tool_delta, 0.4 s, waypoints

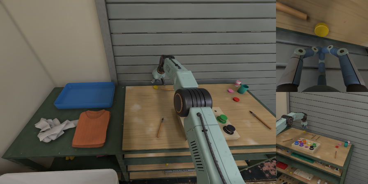R 133 556 724, -16 89 43, -96 -23 13, 0, tips 0 -9 143, 6 3 141, -6 3 141. Base. Camera 622, 0 69 73, 100 0 0

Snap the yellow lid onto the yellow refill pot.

R515490527500500501509t500493503i507505505m493505505 B500500500
